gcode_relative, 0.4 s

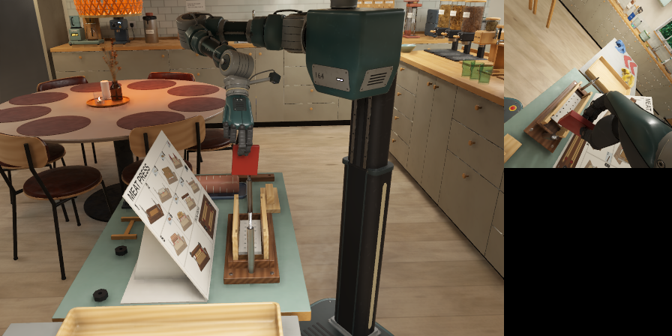R 342 -55 235, 1 -13 -99, 45 88 -11, 8, tips 15 35 124, 23 57 125, 7 57 125, -10 43 56, -22 42 51. Base. Camera 913 835 622, -52 -77 -38, -82 57 -2

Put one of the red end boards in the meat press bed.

G91 G1 X-3.4 Y8.2 Z-44.4 A0.1 B-0.3 C-4.7 S0.0
